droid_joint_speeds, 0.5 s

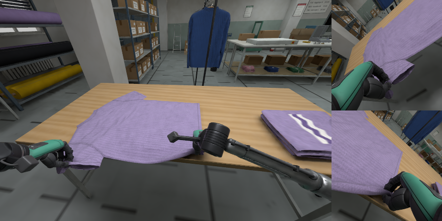R joints 67 37 -68 120 29 -92 71, 494 -57 36, 2 0 -100, 100 -1 2, 1, tips 15 43 122, 21 58 125, 4 59 124, -13 56 122, -28 58 109. L joints 75 121 -81 138 70 -36 29, 367 404 64, 2 0 -100, -100 1 -2, 0, tips 16 -47 121, 18 -59 125, 5 -56 125, -12 -52 122, -28 -54 109. Torso joints 189. Base. Head 8 24. Camera 178 13 452, 81 13 -57, 14 -99 -3

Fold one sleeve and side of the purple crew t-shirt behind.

[0.06, -0.05, 0.06, -0.09, 0.14, -0.05, -0.08, 1.00, 0.000, 0.000, 0.000, 0.000, 0.000, 0.000, 0.000, 0.000, 0.000, 0.000, 0.000, 0.000, 0.000, 0.000, 0.000, 0.04, -0.17, 0.32, -0.15, 0.28, -0.29, -0.09, 1.00, 0.000, 0.000, 0.000, 0.000, 0.000, 0.000, 0.000, 0.000, 0.000, 0.000, 0.000, 0.000, 0.000, 0.000, 0.000, 0.000, 0.000, 0.000, 0.000, 0.00, 0.00]
